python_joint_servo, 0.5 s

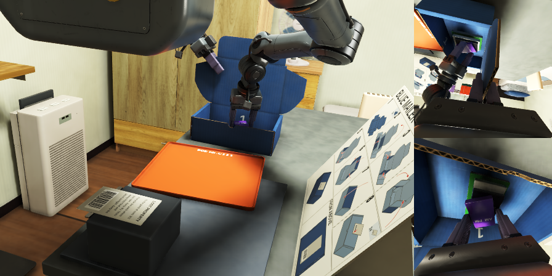R joints 62 25 -81 72 -59 -28 100, 593 -117 985, 28 12 -95, -42 91 -1, 57. L joints 85 7 -111 36 -40 50 51, 674 -2 1138, -2 -70 -71, 100 -1 -2, 9. Torso joints 617. Base. Camera -555 -349 1403, 88 27 -38, 32 -94 7
right.servo_j([1.083, 0.442, -1.406, 1.262, -1.038, -0.482, 1.738])
right.gripper.move(0.057)
left.servo_j([1.488, 0.116, -1.933, 0.628, -0.695, 0.865, 0.896])
left.gripper.move(0.009)
torso.move(0.617)
base.move(0.000, 0.000, 0.000)

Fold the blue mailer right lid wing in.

right.servo_j([1.103, 0.454, -1.384, 1.299, -1.089, -0.486, 1.771])
left.servo_j([1.488, 0.115, -1.933, 0.627, -0.695, 0.866, 0.896])
left.gripper.move(0.000)
